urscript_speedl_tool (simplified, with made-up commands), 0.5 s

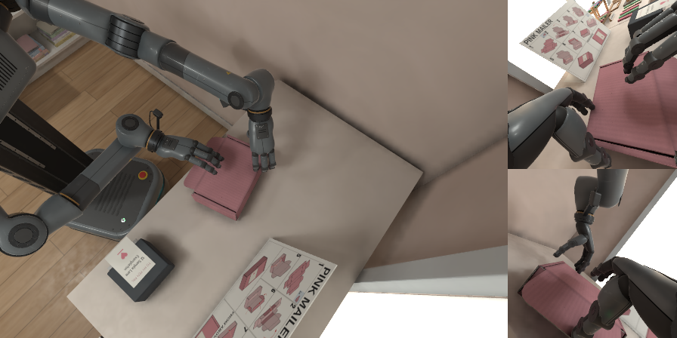R -136 788 350, 57 80 -20, 75 -60 -27, 95, tips 17 -8 123, 29 102 125, 6 103 124, -18 103 121. L 16 789 378, -2 100 9, -20 -9 98, 82, tips 17 3 124, 28 -95 125, 6 -96 125, -17 -96 121. Base. Camera 878, 1 92 38, 100 -1 0

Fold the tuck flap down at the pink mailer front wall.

right: speedl(in_tool([-0.002, 0.004, 0.028, 0.00, 0.00, 0.00]), a=5)
right: rq_move(1)
right: set_thumb([0.000, 0.000, 0.000])
right: set_index([0.000, 0.000, 0.000])
right: set_middle([0.000, 0.000, 0.000])
right: set_ring([0.000, 0.000, 0.000])
left: speedl(in_tool([0.000, 0.000, 0.000, 0.00, 0.00, 0.00]), a=5)
left: rq_move(37)
left: set_thumb([0.000, 0.000, 0.000])
left: set_index([0.000, -0.004, -0.004])
left: set_middle([0.000, 0.000, 0.000])
left: set_ring([0.000, 0.000, 0.000])
set_base([0.000, 0.000, 0.000])
